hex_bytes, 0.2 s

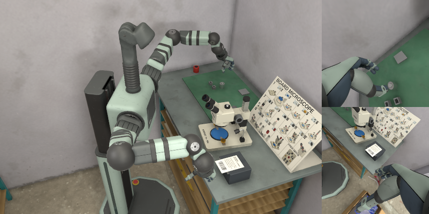R 104 955 723, -46 88 15, 82 35 44, 81, tips 13 -10 103, 18 89 104, 3 90 105, -11 90 102. L 366 1027 1570, -5 100 2, -82 -3 -57, 42, tips 12 -12 104, 20 -67 105, 5 -67 105, -8 -34 55. Base. Camera 1209, -2 64 77, 100 4 0

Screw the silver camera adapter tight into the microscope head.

80080080080080080000080080080080080080080080080080080080070175BA1082F8336D778B800800800800800800800800800800800800800800800
